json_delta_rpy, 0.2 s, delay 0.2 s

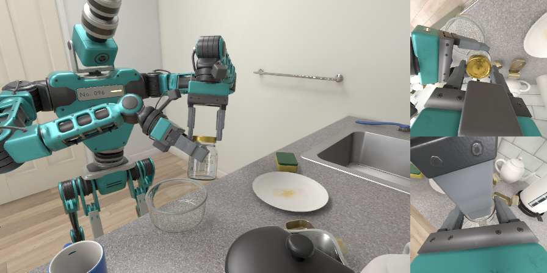R 564 109 164, 70 54 -47, 71 -60 37, 68. L 554 124 207, 25 -28 -93, 54 83 -10, 58. Camera 1008 -189 409, -77 53 -35, 57 82 -1

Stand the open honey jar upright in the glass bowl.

{"right": {"grip": 0.62}, "left": {"position": {"x": -0.1, "y": 0.2, "z": -0.6}, "rotation": {"roll": -4.6, "pitch": 7.0, "yaw": 20.1}, "grip": 0.51}}
